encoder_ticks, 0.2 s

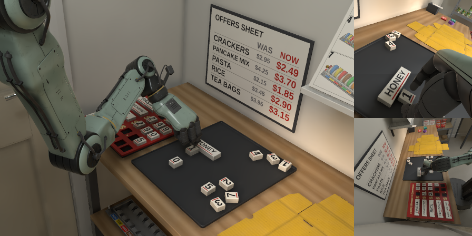R joints -47 12 95 -42 -104 105, 518 250 55, 24 9 -97, 42 -91 2, 17, tips 19 31 148, 20 82 150, 8 52 89, -13 48 80. Torso joints 738. Camera 100 -685 775, 32 78 -53, 93 -36 2
1517,2180,3124,1571,861,3248,17,19,31,148,20,82,150,8,52,89,-13,48,80,738

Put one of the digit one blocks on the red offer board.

1515,2200,3087,1564,835,3313,17,20,31,148,20,82,150,8,52,89,-14,48,80,738
